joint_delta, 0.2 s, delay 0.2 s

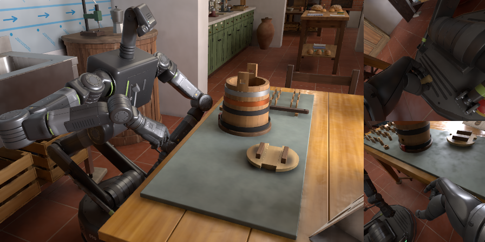R joints 68 84 -45 130 -70 59 -148, 383 -203 815, -39 48 -79, 89 41 -19, 39, tips 15 10 125, 15 83 126, 6 43 74, -10 40 66, -21 39 60. L joints 53 35 -124 101 1 -19 21, 146 68 350, 0 0 -100, 18 98 0, 18, tips 15 -28 124, 21 -61 126, 4 -62 125, -13 -56 122, -28 -58 110. Torso joints 107. Base. Camera 978 -970 1315, -49 77 -41, 85 52 -2

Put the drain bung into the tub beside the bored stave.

R500500500500500500500501t500500500i500500500m500501500r499500500l500501499 L509506495501505508498485t500494498i500503499m501503499r500501499l500500500 B500500500
